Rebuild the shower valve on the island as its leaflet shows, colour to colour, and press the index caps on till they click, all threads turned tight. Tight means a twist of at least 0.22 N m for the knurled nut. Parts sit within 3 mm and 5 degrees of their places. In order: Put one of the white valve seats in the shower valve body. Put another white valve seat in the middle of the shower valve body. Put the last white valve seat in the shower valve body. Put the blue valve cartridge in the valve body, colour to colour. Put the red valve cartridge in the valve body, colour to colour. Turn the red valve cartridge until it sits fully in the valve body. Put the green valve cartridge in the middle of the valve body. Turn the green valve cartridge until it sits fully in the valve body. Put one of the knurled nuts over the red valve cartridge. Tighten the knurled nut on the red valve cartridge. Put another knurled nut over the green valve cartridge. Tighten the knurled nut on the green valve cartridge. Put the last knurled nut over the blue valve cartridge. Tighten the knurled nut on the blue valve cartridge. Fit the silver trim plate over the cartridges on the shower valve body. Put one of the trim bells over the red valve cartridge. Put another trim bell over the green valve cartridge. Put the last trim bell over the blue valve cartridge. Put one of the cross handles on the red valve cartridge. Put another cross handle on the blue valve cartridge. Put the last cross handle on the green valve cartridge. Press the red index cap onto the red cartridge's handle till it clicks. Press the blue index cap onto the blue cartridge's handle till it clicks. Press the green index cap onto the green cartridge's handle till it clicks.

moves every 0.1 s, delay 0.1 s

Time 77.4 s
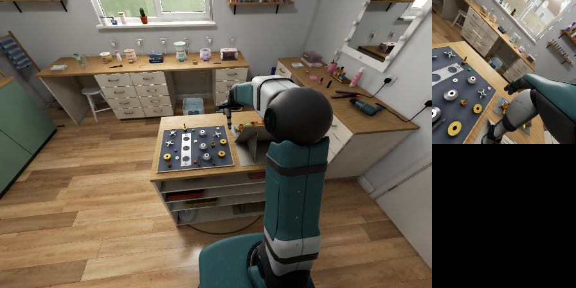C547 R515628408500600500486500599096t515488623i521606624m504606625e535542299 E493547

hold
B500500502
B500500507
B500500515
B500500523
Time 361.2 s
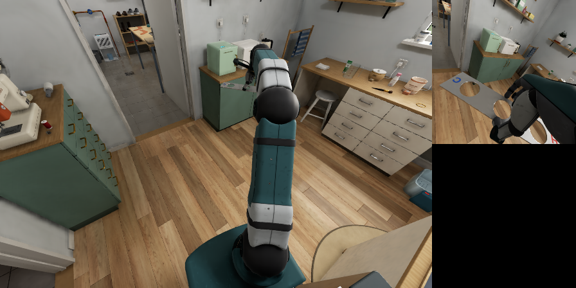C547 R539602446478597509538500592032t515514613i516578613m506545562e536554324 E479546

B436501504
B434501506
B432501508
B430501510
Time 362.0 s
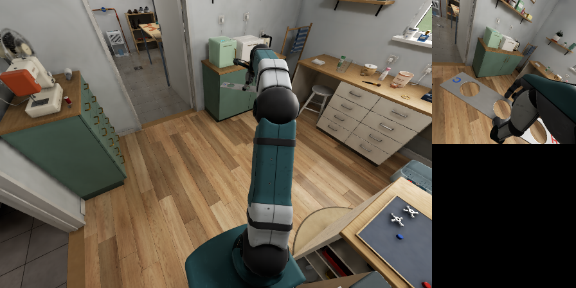C547 R539602446478597510538500592032t515514613i516578613m506545562e535554325 E479546

B426500514
B426500512
B428500512
B429500513
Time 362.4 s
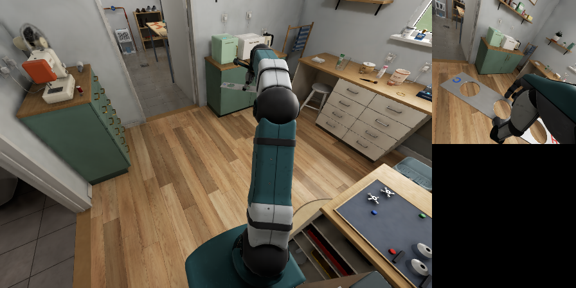C547 R539602446478597510538500592032t515514613i516578613m506545562e534554328 E479546

B431500512
B433500511
B436500511
B438500511
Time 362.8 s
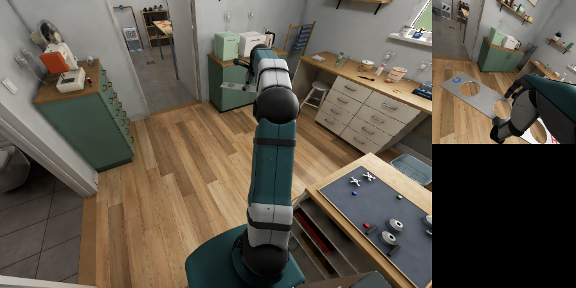C547 R539602446478597510538500592032t515514613i516578613m506545562e535554325 E479546

B442500510
B445500509
B449500509
B453500508
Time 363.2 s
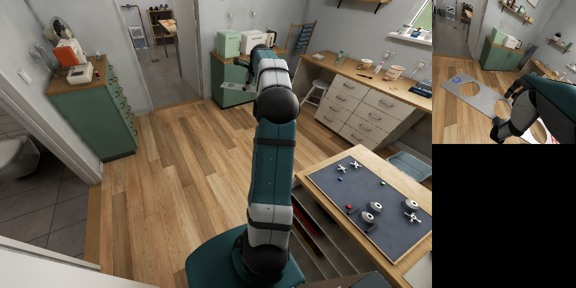C547 R539602446478597510538500592032t515514613i516578613m506545562e535554327 E479546

B458500507
B462500507
B466500506
B471500505
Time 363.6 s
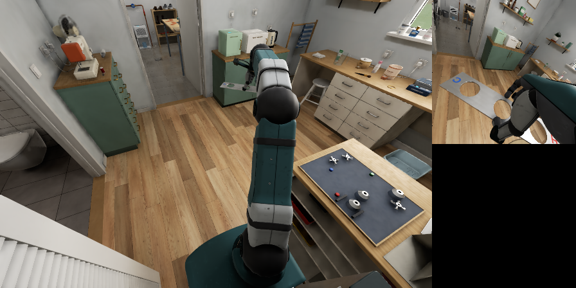C547 R539602446478597510538500592032t515514613i516578613m506545562e536554325 E479546

B477500505
B483500504
B488500502
B493500500
